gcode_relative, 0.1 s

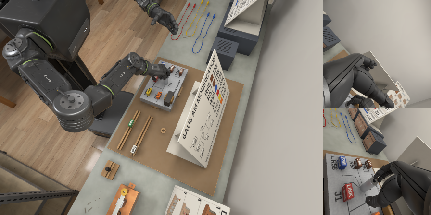R 498 -29 125, 13 7 -99, 86 50 14, 44, tips 13 10 104, 20 67 106, 5 67 107, -9 33 55, -18 33 50. L 493 84 324, 17 -98 12, -97 -14 19, 81, tips 13 10 103, 18 -89 104, 3 -89 105, -11 -90 102, -24 -88 86. Base. Camera 630 -494 820, -12 40 -91, 97 23 -2

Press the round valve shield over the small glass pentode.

T1 G91 G1 X-0.7 Y0.1 Z-0.1 A0.0 B0.0 C0.0 S44.6
T2 G91 G1 X-0.4 Y0.0 Z0.2
